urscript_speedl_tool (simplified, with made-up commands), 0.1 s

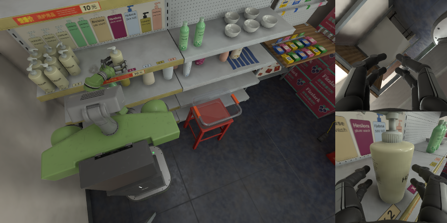R -328 759 777, 39 19 90, 92 -2 -39, 93, tips 18 -55 147, 18 54 147, -18 55 147, -18 -55 147. L -417 1411 68, 20 19 -96, 65 71 27, 20, tips 18 18 146, 18 -18 147, -18 -18 147, -18 18 147. Base. Camera 1863, 0 88 47, 100 0 0

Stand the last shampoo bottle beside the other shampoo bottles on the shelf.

right: speedl(in_tool([-0.003, 0.005, 0.004, 0.95, 0.03, -0.13]), a=5)
right: rq_move(65)
right: set_thumb([0.000, 0.000, 0.000])
right: set_index([0.000, 0.000, 0.000])
right: set_middle([0.000, 0.000, 0.000])
right: set_ring([0.000, 0.000, 0.000])
left: speedl(in_tool([0.000, 0.000, 0.000, 0.00, 0.00, 0.00]), a=5)
left: rq_move(216)
left: set_thumb([0.000, 0.000, 0.000])
left: set_index([0.000, 0.000, 0.000])
left: set_middle([0.000, 0.000, 0.000])
left: set_ring([0.000, 0.000, 0.000])
set_base([0.000, 0.000, 0.00])
